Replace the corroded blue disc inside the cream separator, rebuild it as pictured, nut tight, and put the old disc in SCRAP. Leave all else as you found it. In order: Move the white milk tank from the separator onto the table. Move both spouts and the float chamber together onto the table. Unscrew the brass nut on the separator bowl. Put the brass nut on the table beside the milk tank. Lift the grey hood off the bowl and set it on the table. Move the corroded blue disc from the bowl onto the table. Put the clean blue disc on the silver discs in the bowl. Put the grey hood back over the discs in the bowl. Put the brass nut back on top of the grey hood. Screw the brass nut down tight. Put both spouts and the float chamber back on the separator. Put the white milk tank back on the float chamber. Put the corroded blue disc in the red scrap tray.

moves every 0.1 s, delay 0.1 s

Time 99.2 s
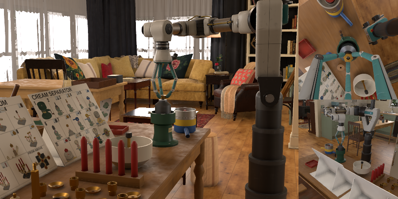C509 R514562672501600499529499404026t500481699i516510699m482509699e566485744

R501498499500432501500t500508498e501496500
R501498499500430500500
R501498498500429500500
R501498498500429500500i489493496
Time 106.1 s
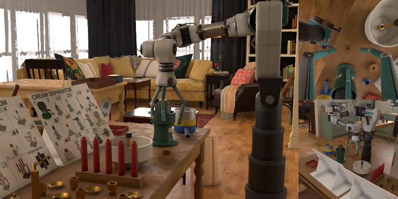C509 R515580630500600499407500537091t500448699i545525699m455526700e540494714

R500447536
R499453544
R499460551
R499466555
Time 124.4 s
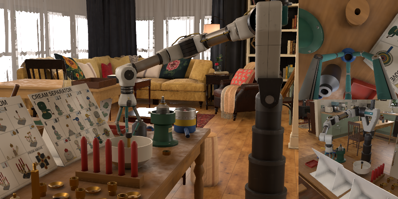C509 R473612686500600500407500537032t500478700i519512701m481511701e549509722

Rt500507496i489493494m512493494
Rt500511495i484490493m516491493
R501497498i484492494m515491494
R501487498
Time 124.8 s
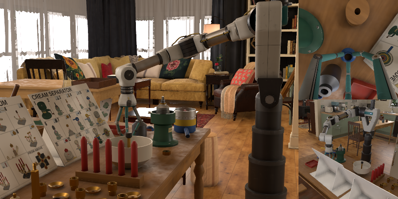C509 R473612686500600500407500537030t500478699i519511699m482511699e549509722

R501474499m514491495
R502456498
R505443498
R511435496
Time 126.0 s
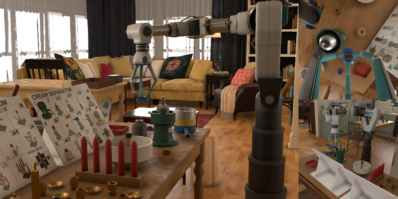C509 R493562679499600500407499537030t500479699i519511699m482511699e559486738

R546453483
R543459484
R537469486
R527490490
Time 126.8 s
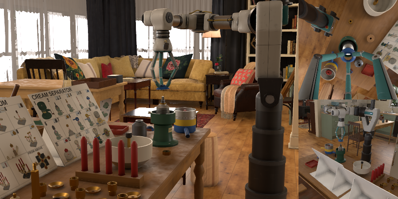C509 R514555672500600500407500537030t500479699i519511699m482511699e565481744

R501540499
R501523498
R501511498
hold
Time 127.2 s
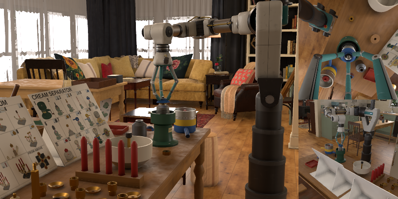C509 R514565672500600500407500537030t500479699i519511699m482511699e565486744

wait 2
R500499499
R499501500
R499504499
R500507499
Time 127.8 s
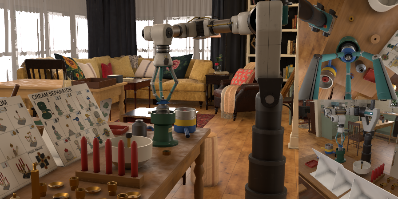C509 R514566672500600500407500537030t500479699i519511699m482511699e565487744

R501508499
R501507499e502500502
hold
hold
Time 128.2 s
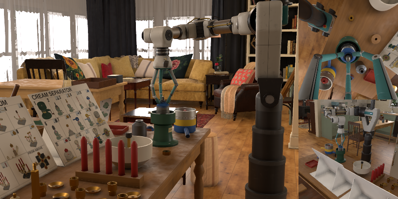C509 R514569672500600500407500537030t500478699i519511699m482511699e565487744

hold
hold
R500500499t500505499i492496498m507496498
Rt500501500i499500500m500500501
Rt500499500i501501500m499501500
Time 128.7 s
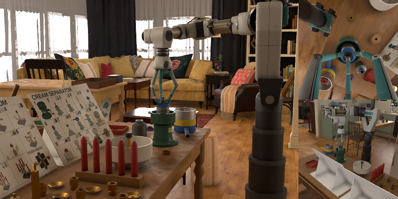C509 R514569672500600500407500537030t500478699i519511699m482511699e565487744

R501500499500499500500t500499500i501501500m499501500
Rt500498500i502501500m498501500
R501498499t500498500i502501500m498501500
R501488498501499501500t500491500i508505500m492505500
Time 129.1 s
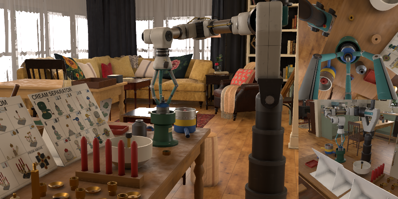C509 R514570672500600500407500537035t500476699i521512700m480512700e565487744

R500476499t500486500i512507500m488507500
R499462500500498500500t500483500i515508500m485509500
R497455503500496500500t500483500i515508500m485509500
R491460511500495500500t500487500i512507500m487507500
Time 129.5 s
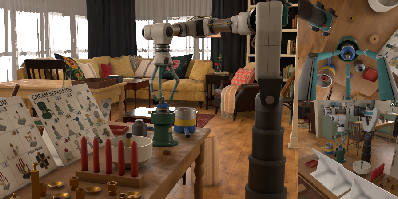C509 R513563672499600500407499536064t500461699i533519700m468519700e565484744

R484475520500494500500
R476495531500494499500
R469510539500494499500
R466519544501494500500
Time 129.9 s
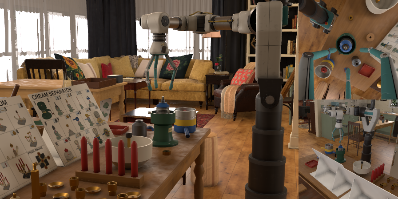C509 R509553678500600500404500529091t500448699i545526700m455526700e567481745

R465523545501494501500
R466528544501494501500
R468533541500494501500
R472542535500493501500
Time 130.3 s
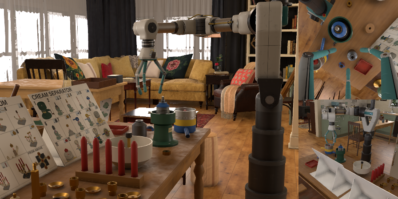C509 R496561694500600500403500522091t500448699i545526700m455526700e568484746

R477548528501493501500e495519495
R485554519501493501500e495522494
R491555512501494501500e494522493
R496548505501495501500
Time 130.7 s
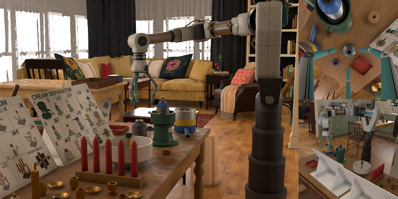C509 R488577705500600500401500514091t500448699i545526700m455526700e566491744

R499536502
R500520499500498501500
R501509499
hold
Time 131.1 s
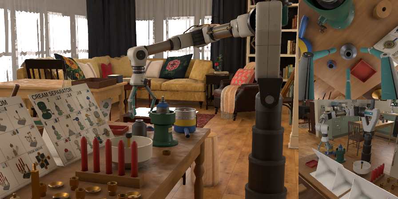C509 R487592707500600500400500510091t500448699i545526700m455526700e565497742

hold
hold
R500505497
R500513497
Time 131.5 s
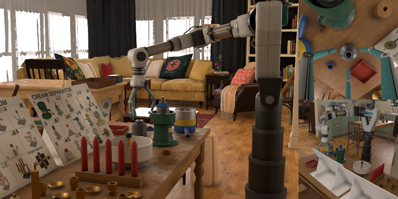C509 R487592707500600500400500509091t500448699i545526700m455526700e565497743

R500524497
R501531498
R501530499
R501523499
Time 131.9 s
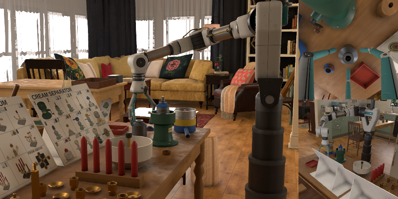C509 R486601706500600500400500509091t500448699i545526700m455526700e564500741

R501513499
hold
hold
hold
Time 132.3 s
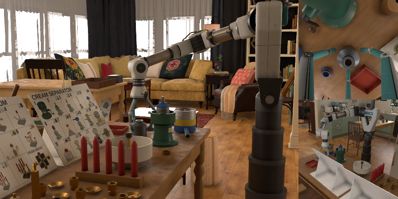C509 R486606706500600500400500509091t500448699i545526700m455526700e564504740

Rt500503500i498499500m502499500
Rt500509500i493496500m507496500
Rt500512500i490494500m510494500
Rt500512500i490494500m510494500
Rt500512500i490494500m511494500
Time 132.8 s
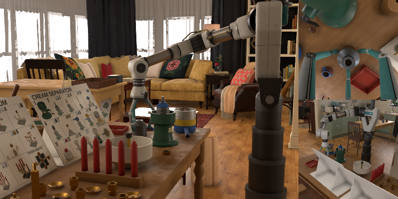C509 R486606706500600500400500509071t500459699i537521700m463521700e564504740

Rt500500501i499499500m501500500
Rt500506499i491495498m509495498
Rt500513497i483490496m517490496
R500497499t500518495i477487494m522487494
R500487499t500517496
R500474498
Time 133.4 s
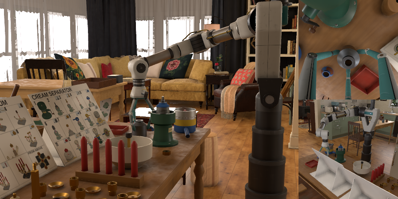C509 R487606706500600500400500509066t500461699i534520699m466520700e564504740

R501456497
R502442496
R505434494
R508432491
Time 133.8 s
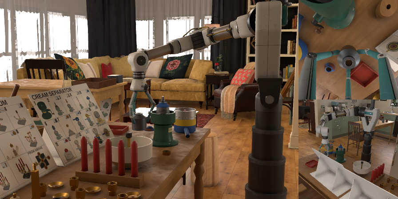C509 R487595706499600500400499509065t500462699i534520699m466520700e565498742

R512433485
R515436481
R519439475
R523443470500500499500
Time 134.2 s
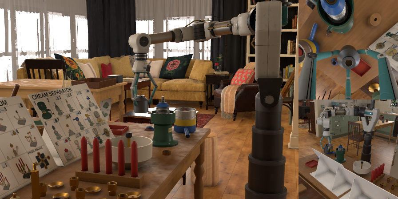C509 R490572702499600500400499509065t500462699i534520699m466520700e568489745

R527447466e501477501
R530451463e500478500
R532455459e499481499
R535461457e498483498
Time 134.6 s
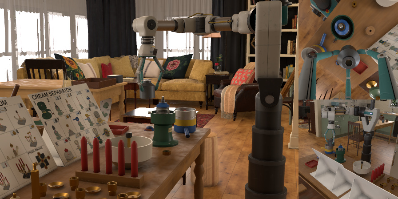C509 R499552690499600500400499509065t500462699i534520699m466520700e568479746

R534464457
R532470460
R525485468
R518503477m522488494
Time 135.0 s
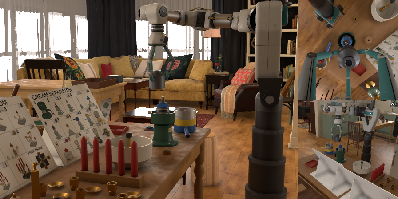C509 R509542678499600500400499509065t500462699i534520699m466520700e567475745

R510525488
R505540494
R502543498
R501535499
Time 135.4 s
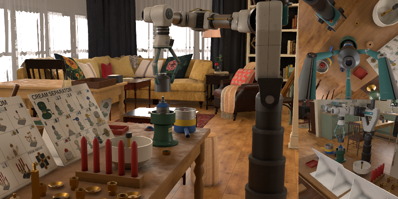C509 R514548672500600500400500509065t500462699i534520699m466520699e565478744

R501520499
R501508499
hold
hold
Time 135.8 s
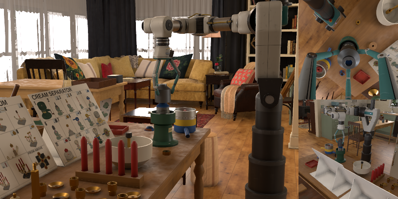C509 R514558672500600500400500509065t500462699i534520700m466520699e565483744

hold
R502499498
R502501498
R502507498
R502515499
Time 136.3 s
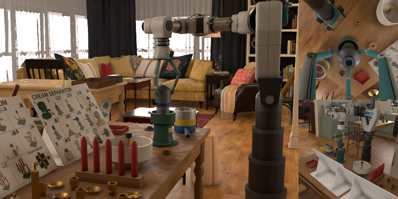C509 R514559672500600500400500509065t500462699i534520699m466520699e565483744

R502523499e502509501
R501529499e501511500
R500530498
R501528498
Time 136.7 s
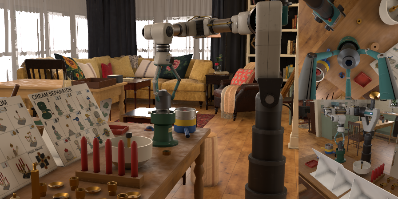C509 R514566672500600500400500509065t500462699i534520700m466520699e565486744

R501522498
R501514499
R501506498
R501501499
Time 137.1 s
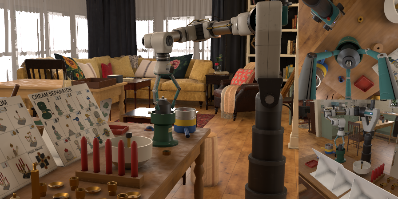C509 R514575672500600500400500509065t500462699i534520700m466520699e565490743

hold
hold
R500498499
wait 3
R501498499
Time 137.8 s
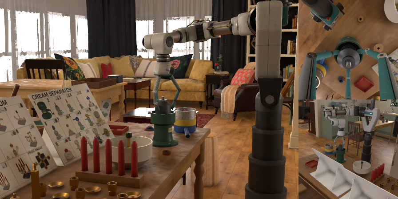C509 R514576672500600500400500509065t500462699i535520699m466520699e565490743

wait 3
Rt500515498i478489495m520488496
R501500498t500507499i489495498m510494498
Rt500499500i500500501m500501500
R501501498500499500500i501500500m499501500
Rt500499500i501501500m499501500
Rt500498500i502501500m499501500
R501497499500499500500t500497500i503501500m498501500
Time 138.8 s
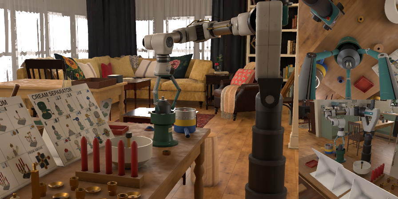C509 R514576672500600500400500509070t500460699i536521700m464521699e565490743

R501487499501498500500t500491500i507504500m493504500
R501474499501497500500t500491501i507504500m492504500
R500457497500494500500
R500447494500491500500m498501500
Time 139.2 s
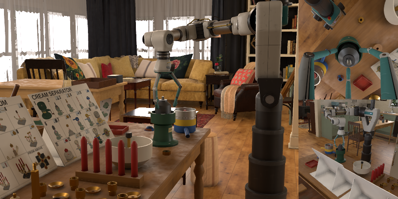C509 R514571672500600500400500506087t500450699i543525700m457525699e565489743

R501449485500488500500t500499500
R502461475500487500500
R502479468500489499500
R501493467500491499500
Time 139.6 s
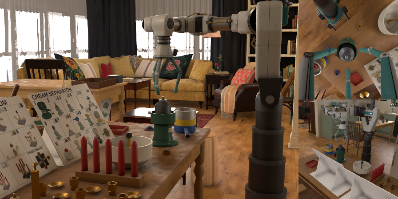C509 R514556667499600500400499492089t500449700i544525700m456526699e563482742

R501503469500493500500
R502509469500494500500
R502516461500493500500e477506476
R503524452500490500500
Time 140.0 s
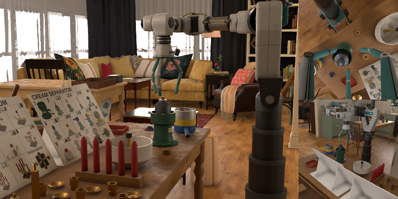C509 R515557656500600500401500484090t500449700i544525700m456526699e556482736

R502534447500488500500
R503542448500486500500
R502549454500486501500
R502554461500486501500
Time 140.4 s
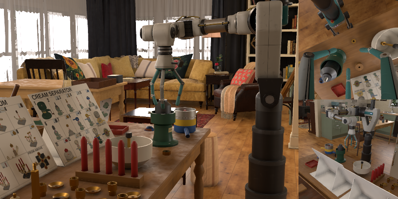C509 R515569639501600500405501470090t500449700i544525700m456526699e545487723

R502559470500486501500
R502562478500486500500
R501564486499487500500
R501562492499488501500
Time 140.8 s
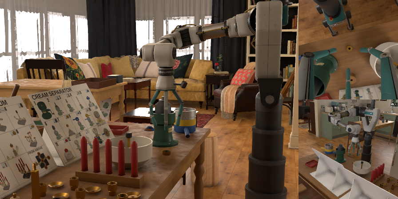C509 R515589629501600501411501454090t500449700i544525700m456526699e540498713

R501553497499490501500
R501540498500492501500
R501523499
R501510499
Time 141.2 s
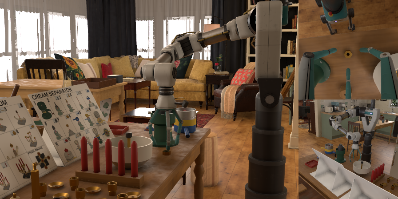C509 R515607628500600500417500444090t500449700i544525700m456526699e541508709

hold
hold
hold
R500504499t500506500i495497500m505497500
R500509500t500511500i490495500m510494500
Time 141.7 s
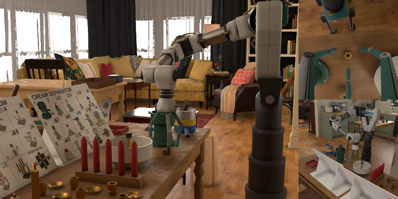C509 R515609628500600500417500444090t500449700i544525700m456526699e541509709

R501513500t500512500i490494500m510494500
R501512500t500512500i489494500m510494500
R501508499t500511500i490494500m510494500
R501504499t500505499i493496499m506496499
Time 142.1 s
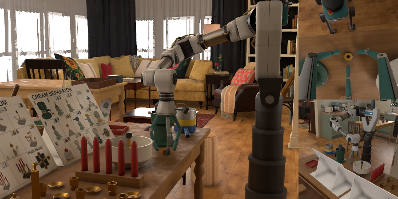C509 R515612628500600500417500444063t500463700i533519700m467519699e541511708

Rt500502500i498499500m501500500
Rt500501500i498499500m501500500
Rt500508499i491495498m509495499
Rt500502500i499499500m501499500
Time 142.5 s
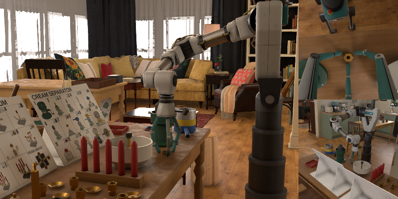C509 R515614628500600500417500444050t500469699i527515700m472516699e541512708

Rt500505500i497498500m503498500
Rt500508501i495497501m506497501
Rt500511500i490494500m509495500
Rt500510500i491495500m510494500
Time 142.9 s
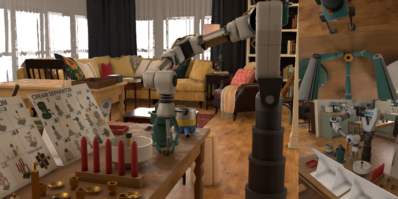C509 R515614628500600500417500444035t500477699i520512699m479513699e541512708

Rt500501500i499499500m501499500
Rt500507497i491495496m508495497
Rt500513495i483490493m516491494
Rt500512496i485491494m515492494
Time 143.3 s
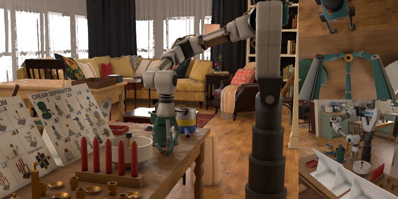C509 R515614628500600500417500444025t500482699i517510700m483510700e541512708

R500492499
R500480499
R500463500
R501447503m513491495
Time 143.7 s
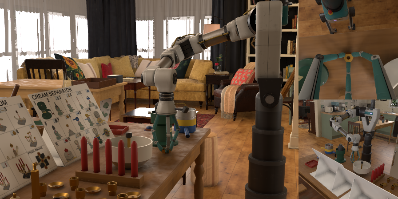C509 R515610628500600500417500444024t500482699i517509699m484510699e541510708

R500436508t500513496i483490493m515490494
R500433514t500514495i481489492m518489493
R500434522t500516495i479488492m520488492
R500437530
